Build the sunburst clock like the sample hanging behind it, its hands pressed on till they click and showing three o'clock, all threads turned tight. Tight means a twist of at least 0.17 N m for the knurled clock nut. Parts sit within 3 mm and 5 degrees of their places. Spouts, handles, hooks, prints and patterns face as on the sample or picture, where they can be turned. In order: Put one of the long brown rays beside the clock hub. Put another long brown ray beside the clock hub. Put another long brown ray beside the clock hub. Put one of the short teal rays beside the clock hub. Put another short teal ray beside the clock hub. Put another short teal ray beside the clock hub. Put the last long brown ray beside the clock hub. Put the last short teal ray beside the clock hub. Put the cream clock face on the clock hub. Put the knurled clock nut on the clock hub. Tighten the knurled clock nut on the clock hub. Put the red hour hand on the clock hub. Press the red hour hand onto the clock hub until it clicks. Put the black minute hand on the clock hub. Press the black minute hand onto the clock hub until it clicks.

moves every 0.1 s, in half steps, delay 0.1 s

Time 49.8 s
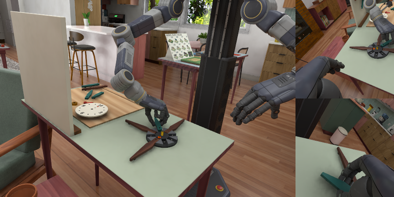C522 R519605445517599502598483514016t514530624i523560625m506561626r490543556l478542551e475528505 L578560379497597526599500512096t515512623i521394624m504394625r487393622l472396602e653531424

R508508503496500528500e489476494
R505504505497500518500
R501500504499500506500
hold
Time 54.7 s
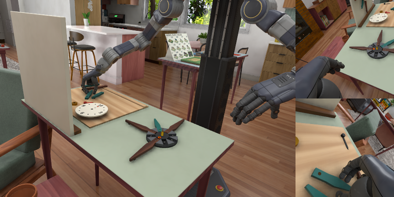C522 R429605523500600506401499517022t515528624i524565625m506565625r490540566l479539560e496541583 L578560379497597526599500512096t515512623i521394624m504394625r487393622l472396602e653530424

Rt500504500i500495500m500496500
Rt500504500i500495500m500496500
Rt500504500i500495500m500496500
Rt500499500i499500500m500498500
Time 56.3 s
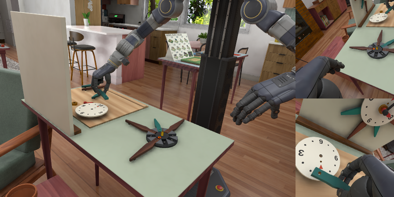C522 R453591487497600504411499455012t515533624i524560625m507559625r491540558l479539553e483537576 L578560379497597526599500512096t515512623i521394624m504394625r487393622l472396602e653531424

R574498394496450497500r499501499l500501499e461500427
R574500394498448500500e462496421
R572500394498448500500e464492411
R572498392498450498500r500501499l500501499e468488406
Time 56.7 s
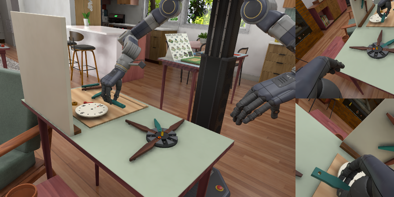C522 R472591459497600502439500421012t515533624i524560625m506559625r490541557l479540552e472536554 L578560379497597526599500512096t515512623i521394624m504394625r487393622l472396602e653530424

R572498392496450497500e473482401
R572502394496448497500e478476395
R569510396498448498500r500502499l500501500e489474391
R562526407498452498500e502478397
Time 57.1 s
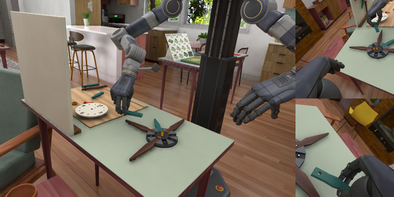C522 R488592435499600501475500403012t515533624i524560625m506559625r490542556l478541551e468531531 L578560379497597526599500512096t515512623i521394624m504394625r487393622l472396602e653531424

R551542423498458498500e510482412
R527546456496474499500e512496447
R506538489496488499500
R495522505
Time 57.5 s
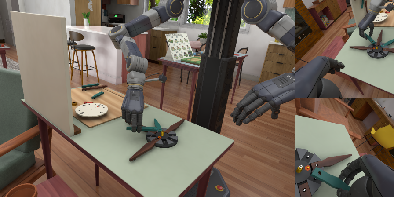C522 R498601420500600500501500400012t515533624i524560625m506559625r490543556l478542551e470530518 L578561379497597526599500512096t515512623i521394624m504394625r487393622l472396602e653531424

R495506505
hold
hold
R496508501479496495500
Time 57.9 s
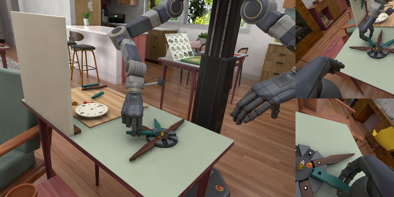C522 R497603421500600499502499400012t515533624i524560625m506559625r490543556l478542551e470530518 L578560379497597526599500512096t515512623i521394624m504394625r487393622l472396602e653531424

R493514503463492492500
R494510509473494494500
R496504510
R499504504504500501500
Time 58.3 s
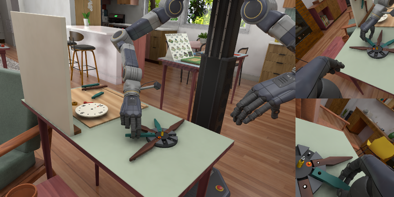C522 R496605420505598481506481402012t515533624i524560625m506559625r490543556l478542551e471535527 L578560379497597526599500512096t515512623i521394624m504394625r487393622l472396602e653531424

R500506498512500502500
R501508494522500503500
R501508494526500504500
R503502496516500503500
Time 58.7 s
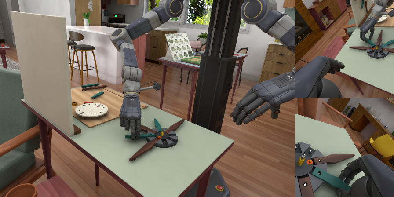C522 R496607420503600493506493400012t515533624i524560625m506559625r490543556l478542551e470530518 L578560379497597526599500512096t515512623i521394624m504394625r487393622l472396602e653531424

R502500502506500503500
hold
R499498504
Rt501511497i499494498m500496498
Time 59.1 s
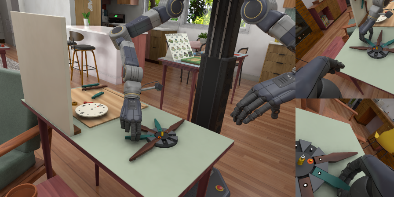C522 R497607420502600498506498400012t515533624i524560625m506559625r490543556l478542551e470530517 L578560379497597526599500512096t515512623i521394624m504394625r487393622l472396602e653531424

Rt500504499i500498499m500499499
R500498502t500499500i500501500m500501500
R500496502t500498500i500502500m500502500
R502492502t500497500i500503500m500503500
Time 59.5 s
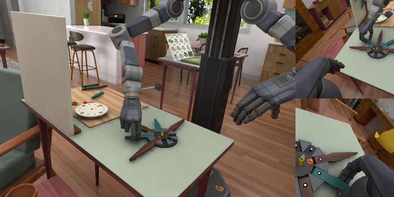C522 R496607420502600498506498400015t515531624i524561625m506561625r490543556l478542551e470530517 L578560379497597526599500512096t515512623i521394624m504394625r487393622l472396602e653531424

R502480502t500496500i500504500m500504500
R499466506500502500500t500491500i500511500m500511500r500498504l501498502e489484504
R488446524500518498500r500499503l500499503e483488530
R474434549500536498500r500498507l501498506e483502558
